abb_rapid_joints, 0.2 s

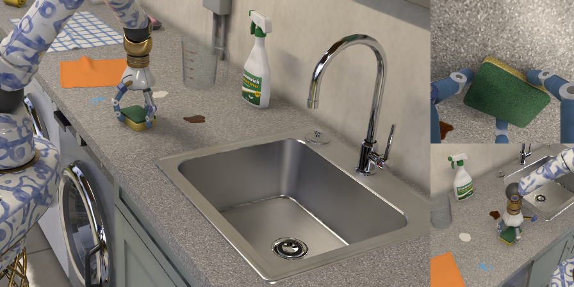R joints -101 -32 -122 119 -37 49 -54, 391 -204 934, 0 0 -100, 57 82 -1, 75, tips 0 -49 147, 38 21 147, -39 21 147. Torso joints 541. Camera -1148 -833 1697, 86 23 -45, 28 -96 5
MoveAbsJ [-101.1,-32.0,-121.9,119.0,-36.9,49.1,-54.2], vmax, fine, tool0;
g_MoveTo 75.2;
Set_thumb [0.0,-49.0,146.6];
Set_index [38.1,21.4,147.1];
Set_middle [-38.6,21.4,147.1];
Set_torso [540.6];

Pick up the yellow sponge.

MoveAbsJ [-101.2,-32.0,-122.0,119.0,-37.0,49.0,-54.1], vmax, fine, tool0;
g_MoveTo 62.7;
Set_thumb [0.0,-38.0,146.6];
Set_index [33.8,19.3,147.0];
Set_middle [-33.6,19.4,147.1];
